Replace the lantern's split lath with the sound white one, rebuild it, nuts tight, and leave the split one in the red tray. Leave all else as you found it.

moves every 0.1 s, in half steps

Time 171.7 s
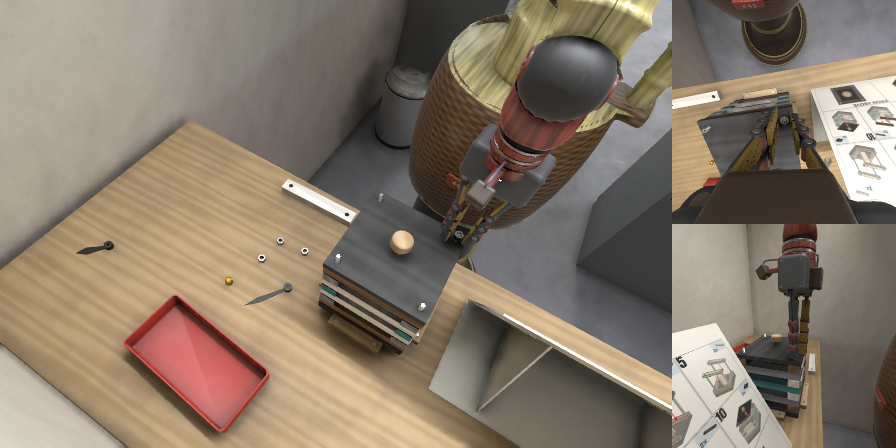C556 R556621337500600500579500438020e583465389

R500498502
hold
hold
hold
R500496502498550500500
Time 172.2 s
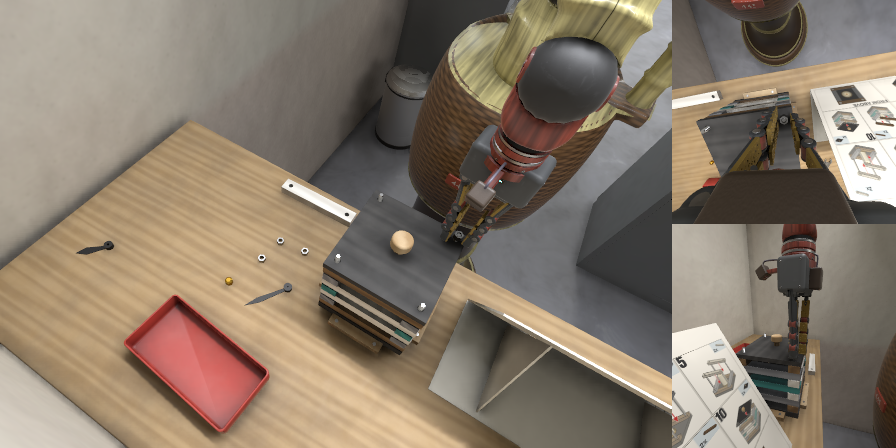C556 R556621337500600500577500437020e583465389

R498496502498600500500
R499498504500624500500
R501498504500624500500
R500498502500626500500
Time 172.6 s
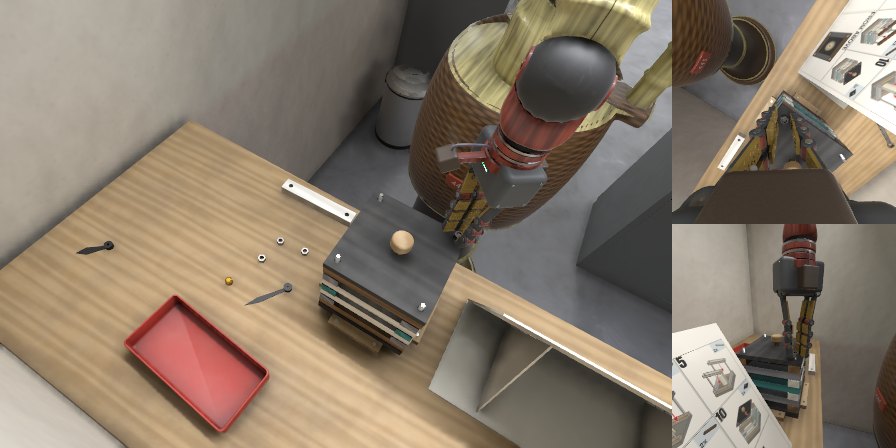C556 R557621337500600500502500400020e583465389

R500496502500626500500
R498496502500626500500
R498496502500622502488
R500498502500608502500
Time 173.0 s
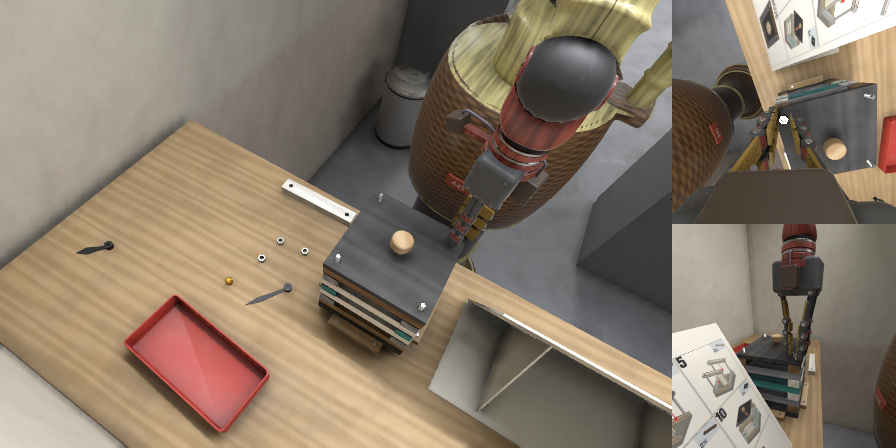C556 R556621337500600500424500435020e583465389

R501498504500588500500
R499496504500554500500
R499496504
hold
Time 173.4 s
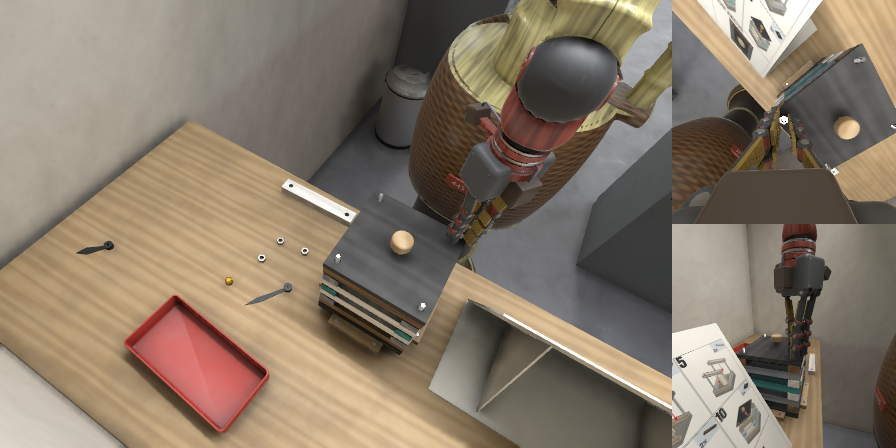C556 R556621337500600500407500463012e583465389

hold
hold
R501498504500500500496
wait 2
R501498504500452498500
